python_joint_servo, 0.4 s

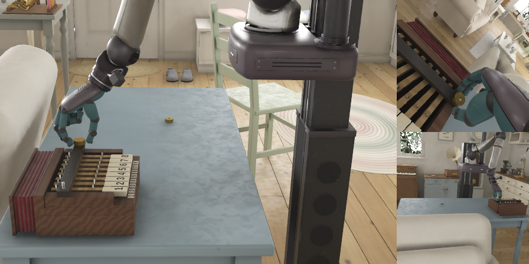R joints -36 59 -26 114 -23 -29 41, 514 113 901, -1 -2 -100, 98 21 -1, 31, tips 16 24 124, 24 69 125, 7 69 125, -10 40 65, -22 39 57. Torso joints 835. Base. Camera 296 1425 1431, -5 -93 -36, -100 4 2
arm.servo_j([-0.627, 1.032, -0.453, 1.990, -0.406, -0.503, 0.717])
arm.gripper.move(0.031)
arm.move_thumb(0.016, 0.024, 0.124)
arm.move_index(0.024, 0.069, 0.125)
arm.move_middle(0.007, 0.069, 0.125)
arm.move_ring(-0.010, 0.040, 0.065)
arm.move_little(-0.022, 0.039, 0.057)
torso.move(0.835)
base.move(0.000, 0.000, 0.000)

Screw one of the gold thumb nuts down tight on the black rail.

arm.servo_j([-0.347, 1.087, -0.431, 1.723, -1.529, -0.931, 0.624])
arm.gripper.move(0.030)
arm.move_thumb(0.015, 0.024, 0.124)
arm.move_index(0.024, 0.068, 0.126)
arm.move_ring(-0.010, 0.040, 0.066)
arm.move_little(-0.021, 0.039, 0.059)
